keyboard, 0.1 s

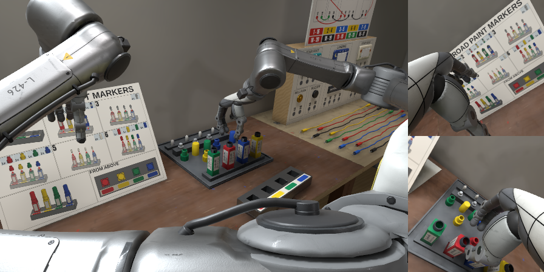R 91 391 827, 1 100 0, -61 1 79, 35, tips 15 26 133, 25 78 135, 6 77 134, -11 43 71. L -250 256 558, 0 100 0, 61 0 -79, 104, tips 9 10 133, 25 -112 135, 7 -113 135, -11 -113 131. Base. Camera 530, 1 44 90, 100 -3 0

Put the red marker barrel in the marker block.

R> f1 z5
